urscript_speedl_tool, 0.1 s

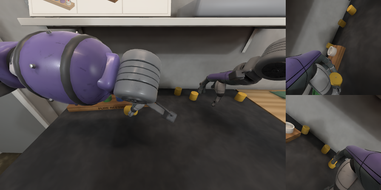R 275 240 329, 0 100 8, -8 -8 99, 65, tips 15 6 124, 24 87 125, 7 86 125, -10 41 66. L -34 251 264, -39 91 15, -34 1 -94, 32, tips 15 -22 124, 23 -69 126, 6 -69 125, -10 -42 56. Base. Head 0 35. Camera 336, 0 57 82, 100 0 0

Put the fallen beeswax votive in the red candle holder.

speedl(in_tool([0.000, 0.000, 0.000, 0.00, 0.00, 0.00]), a=5) # right
rq_move(82) # right
set_thumb([0.000, 0.000, 0.000]) # right
set_index([0.000, 0.000, 0.000]) # right
set_middle([0.000, 0.000, 0.000]) # right
set_ring([0.000, 0.000, 0.000]) # right
speedl(in_tool([-0.161, 0.011, 0.022, -0.11, 0.58, -0.18]), a=5) # left
rq_move(210) # left
set_thumb([0.000, 0.000, 0.000]) # left
set_index([0.000, 0.000, 0.000]) # left
set_middle([0.000, 0.000, 0.000]) # left
set_ring([0.000, 0.000, 0.000]) # left
set_base([0.000, 0.000, 0.00])
set_head([0.00, 0.00])
